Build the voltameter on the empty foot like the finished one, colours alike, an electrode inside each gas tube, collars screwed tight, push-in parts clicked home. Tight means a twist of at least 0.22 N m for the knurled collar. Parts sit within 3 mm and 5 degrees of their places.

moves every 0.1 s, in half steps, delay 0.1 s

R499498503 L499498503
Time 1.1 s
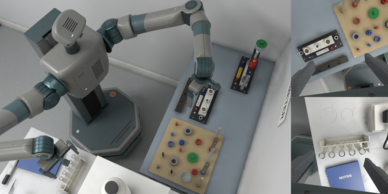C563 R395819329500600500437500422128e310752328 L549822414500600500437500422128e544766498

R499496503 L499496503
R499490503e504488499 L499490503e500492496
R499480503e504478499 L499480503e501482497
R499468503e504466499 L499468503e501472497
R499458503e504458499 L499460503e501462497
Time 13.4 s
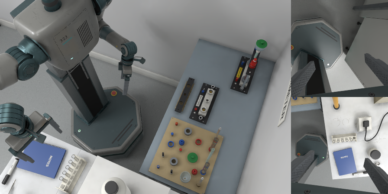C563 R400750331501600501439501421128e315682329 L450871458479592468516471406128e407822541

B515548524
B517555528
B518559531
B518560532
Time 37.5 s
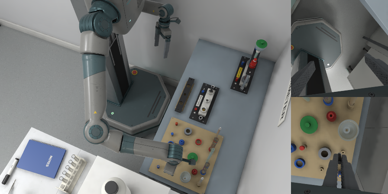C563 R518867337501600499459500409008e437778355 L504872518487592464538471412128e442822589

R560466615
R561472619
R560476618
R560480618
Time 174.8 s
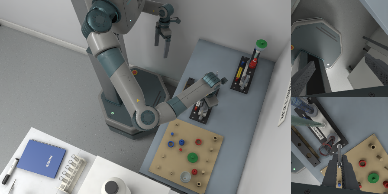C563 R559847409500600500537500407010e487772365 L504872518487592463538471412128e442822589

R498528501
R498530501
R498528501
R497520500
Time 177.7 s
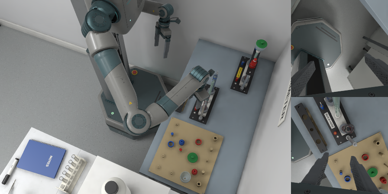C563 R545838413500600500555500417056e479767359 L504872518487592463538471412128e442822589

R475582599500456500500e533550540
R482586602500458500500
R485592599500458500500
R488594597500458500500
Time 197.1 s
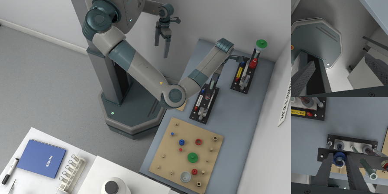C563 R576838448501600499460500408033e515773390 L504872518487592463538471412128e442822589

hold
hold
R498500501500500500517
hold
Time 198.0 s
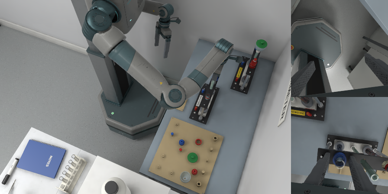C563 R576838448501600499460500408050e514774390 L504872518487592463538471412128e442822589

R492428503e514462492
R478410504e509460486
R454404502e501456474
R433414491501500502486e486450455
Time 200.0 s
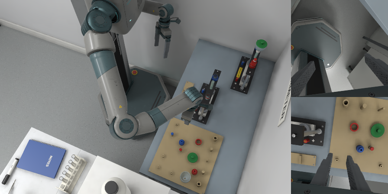C563 R537854392500600500460500408036e465767354 L504872518487592463538471412128e442822589

R467596414
R472586431
R481568452
R489544476
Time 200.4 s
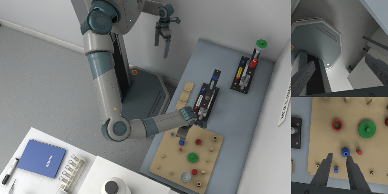C563 R532871377500600500460500408036e457771354 L504872518487592463538471412128e442822589

R497522492
hold
hold
hold
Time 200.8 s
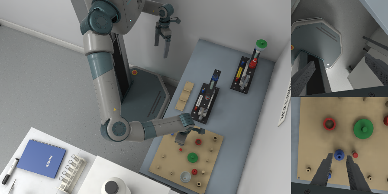C563 R531876374500600499460499408036e457773355 L504872518487592463538471412128e442822589

R497510502
R497520502
R497528502
R500528503
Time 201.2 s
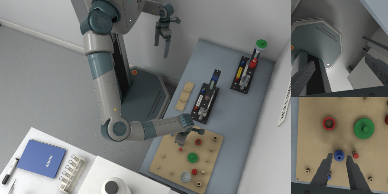C563 R531879374500600499460499408036e457774355 L504872518487592463538471412128e442822589

R500520503
hold
hold
hold
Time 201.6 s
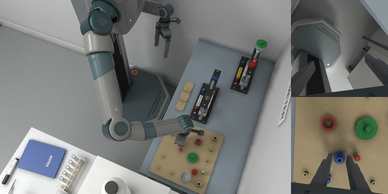C563 R531882374500600499460499408036e457776356 L504872518487592463538471412128e442822589

R500498503500500500464
hold
hold
hold
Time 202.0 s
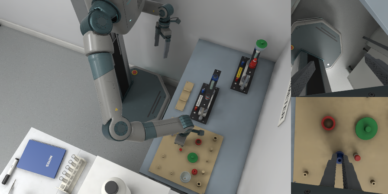C563 R531882374500600499460499408014e457776356 L504872518487592463538471412128e442822589

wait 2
R500480503
R501460504
R510430520
R519408541e516466488
R530398565
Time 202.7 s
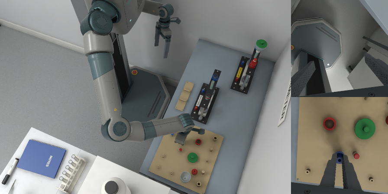C563 R531877375500600499460499408014e457774355 L504872518487592463538471412128e442822589

R536398580
R539404594
R539408601
R537414605
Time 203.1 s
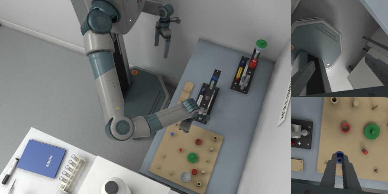C563 R537860387500600499460499408014e463769354 L504872518487592463538471412128e442822589

R535418609e574490521
R532422611
R532424614
R531426617
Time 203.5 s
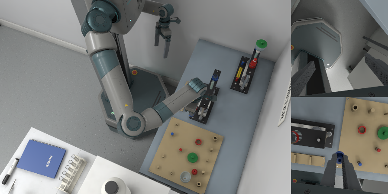C563 R544846405500600499460499408014e475768358 L504872518487592463538471412128e442822589

R534428617
R539428616
R543430613e601484559
R554432607
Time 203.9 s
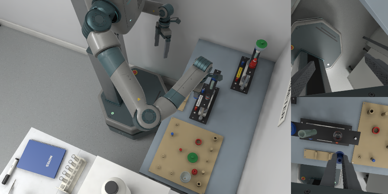C563 R550834425500600499460499408014e491767365 L504872518487592463538471412128e442822589

R568436599
R586442586
R596450570502500499500
R588466549
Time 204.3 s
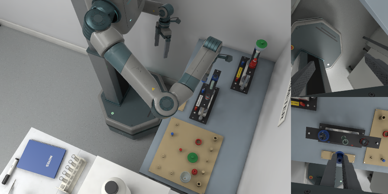C563 R562823442500600499460499408014e509763377 L504872518487592463538471412128e442822589

R570484529
R541508514
R518524504
R504522499
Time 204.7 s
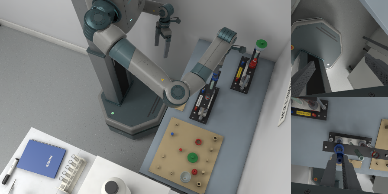C563 R575819448500600500460500408014e518761386 L504872518487592463538471412128e442822589

hold
R498502501
hold
hold
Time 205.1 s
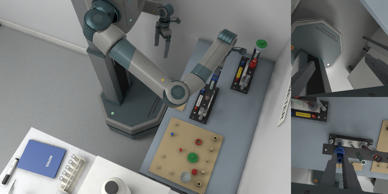C563 R576822448500600500460500408014e518762387 L504872518487592463538471412128e442822589

hold
R497508500
R496516498
R496520498
R497520500
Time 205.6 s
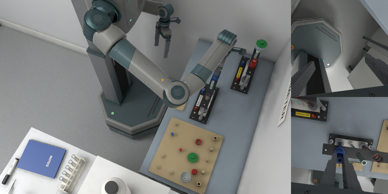C563 R576824448500600500460500408014e518763387 L504872518487592463538471412128e442822589

R498516501
R498514501
hold
hold
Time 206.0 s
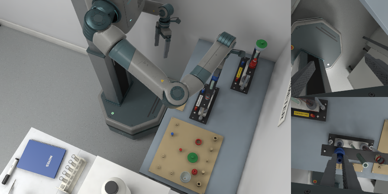C563 R576827448500600500460500408014e517765387 L504872518487592463538471412128e442822589

hold
R498516501
R498526501
R498534501
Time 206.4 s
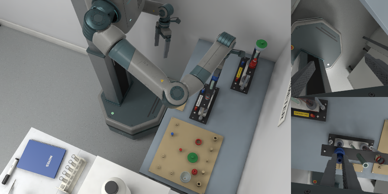C563 R576827448500600500460500408014e517765387 L504872518487592463538471412128e442822589

R498538501e495516504
R497538500e497512502
hold
R496520501
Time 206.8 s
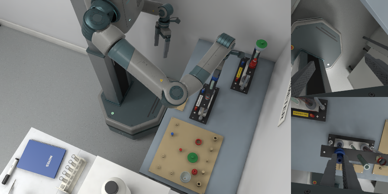C563 R576829448501600500460500408015e517766388 L503872518487592463538470412128e442822589

R497510500
R497502500
R496494501
R496492501
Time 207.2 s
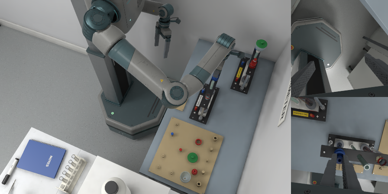C563 R576829448501600500460500408014e517765387 L504872518487592463538471412128e442822589

hold
hold
R498492501500502500513
hold
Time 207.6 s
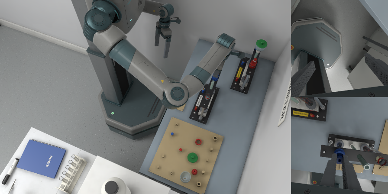C563 R576829448501600500460500408014e517765387 L504872518487592463538471412128e442822589

hold
hold
R497498500
R497486500
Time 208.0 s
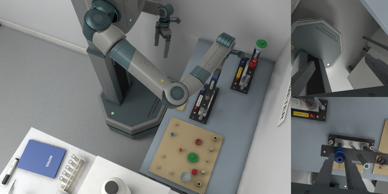C563 R576828448501600500459500409027e517765387 L504872518487592463538471412128e442822589

R494472502
R479464509
R460468513
R432482504
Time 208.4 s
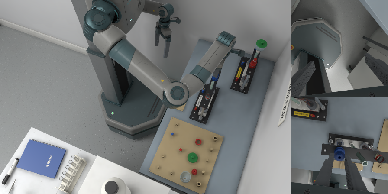C563 R575825448501600500459500409027e517763387 L504872518487592463538471412128e442822589

R411500485500500500508
R400520458
R399534434
R407544418500500503500
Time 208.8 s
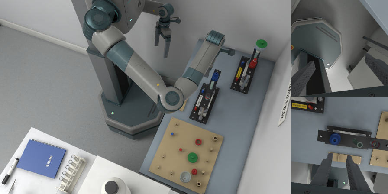C563 R562824447501600500459500409035e510765380 L504872518487592463538471412128e442822589

R415550409e400510425
R424556404
R429558403
R433560403
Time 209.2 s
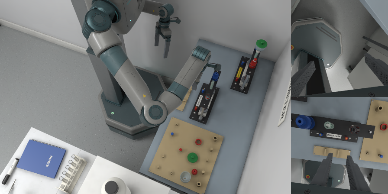C563 R547832432500600500459500409035e493768367 L504872518487592463538471412128e442822589

R435562401
R438566402
R440568402
R443572405
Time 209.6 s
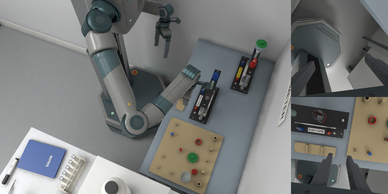C563 R536843415500600500459500409035e474769358 L504872518487592463538471412128e442822589

R444574407e411494472
R445580411e420492478
R447584414e429500486
R453590425e442508494
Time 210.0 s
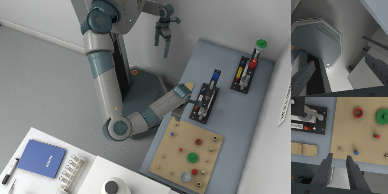C563 R526857398500600500459500409035e458769353 L504872518487592463538471412128e442822589

R460592438
R473580458
R484560479
R495534494
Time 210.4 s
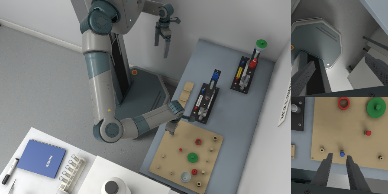C563 R519872387500600500459500409035e449771353 L504872518487592463538471412128e442822589

hold
hold
R498498501
hold
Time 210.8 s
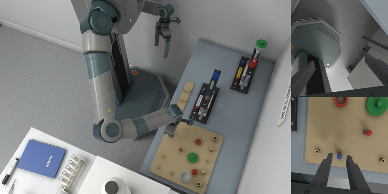C563 R518877386500600500460500409035e449773353 L504872518487592463538471412128e442822589

hold
R500510503
R500524503
R500534503
R500532503
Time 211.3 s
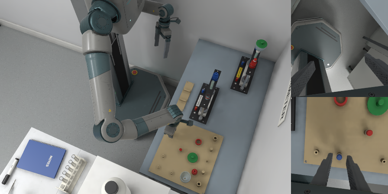C563 R518879386500600500459500409035e449773354 L504872518487592463538471412128e442822589

R498522501
hold
hold
hold
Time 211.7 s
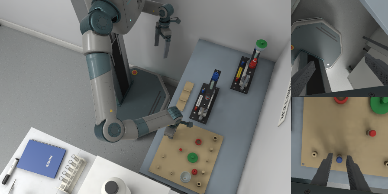C563 R518883386500600500460500409035e450776355 L504872518487592463538471412128e442822589

R500498503500500500465
hold
hold
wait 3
R498480501
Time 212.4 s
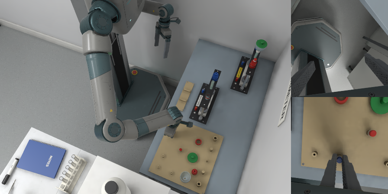C563 R518883386500600500460500409014e450776355 L504872518487592463538471412128e442822589

R501460504
R505430516
R508408534
R517398558e523470490
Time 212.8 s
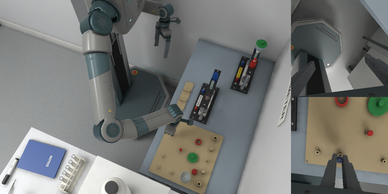C563 R519876387500600500459500409014e449774354 L504872518487592463538471412128e442822589

R524396577
R533402593
R538406599
R545410602
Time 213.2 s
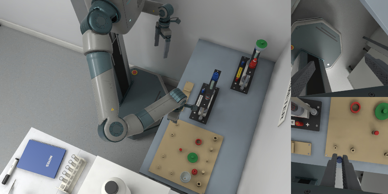C563 R523859400500600500459500409014e455770353 L504872518487592463538471412128e442822589

R549414601
R556418600e605498533
R564418597
R572420594
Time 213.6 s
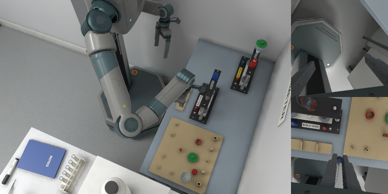C563 R533844416500600500459500409014e470770357 L504872518487592463538471412128e442822589

R576422590
R583424585
R589426580
R597428574
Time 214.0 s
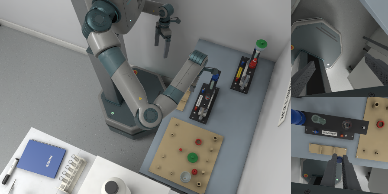C563 R547831431500600500459500409014e490768365 L504872518487592463538471412128e442822589

R601432569e602464568
R604436564e596460570
R605444558e588458569
R589460548e569470561
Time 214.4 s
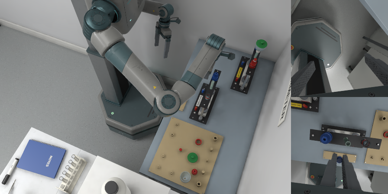C563 R564820443499600500459499409014e509763377 L504872518487592463538471412128e442822589

R568480533
R539504518
R516522508
R501522502
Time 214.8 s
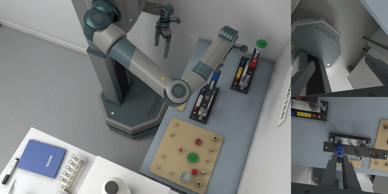C563 R576817448499600500459499409014e519759386 L504872518487592463538471412128e442822589

R497512500502500499500
hold
hold
R498498501
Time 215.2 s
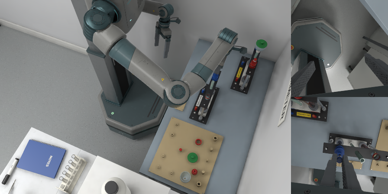C563 R576820448500600500459500409014e518761387 L504872518487592463538471412128e442822589

hold
R498502501
R498510501
R497518500
R497522500
R497526500
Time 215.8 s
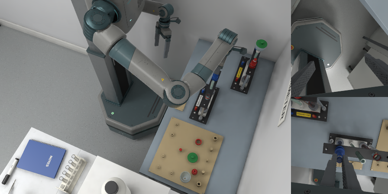C563 R576821448500600500459500409014e518761387 L504872518487592463538471412128e442822589

R497528502
R497532502
R498530501
R498528501
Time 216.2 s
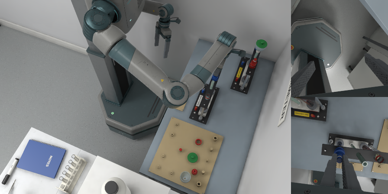C563 R576825448500600500459500409014e517764387 L504872518487592463538471412128e442822589

hold
R498524501
R498516501
R498506501
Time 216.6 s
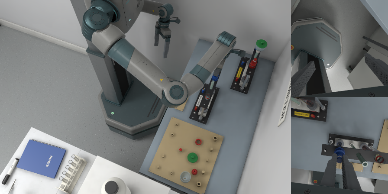C563 R576825448500600500460500409014e517764387 L503872518487592463538470412128e442822589

R498498501
R498494501
hold
R498492501
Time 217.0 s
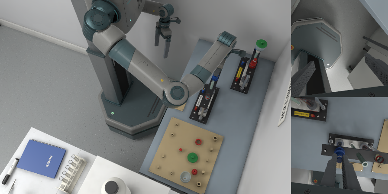C563 R576825448500600500460500409014e517764387 L504872518487592463538471412128e442822589

hold
hold
R498492501500500500517
hold
hold
